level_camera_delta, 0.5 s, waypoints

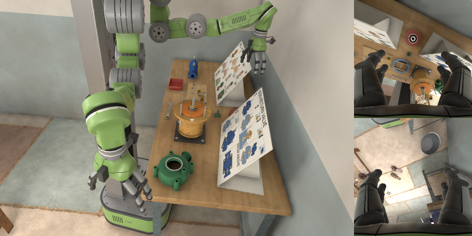R -121 532 360, 0 100 0, 92 0 -39, 126, tips 18 -74 147, 18 74 147, -18 74 147, -18 -74 147. L 401 515 1093, 0 100 0, 26 0 -96, 118, tips 18 67 146, 18 -67 147, -18 -67 147, -18 67 147. Base. Camera 836, 3 62 78, 100 -5 0

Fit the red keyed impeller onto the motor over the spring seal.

R500500500500500500500i500500500m500500500r500500500 L498547501500577500499t500500500i500500500m500500500r500500500 B500500500
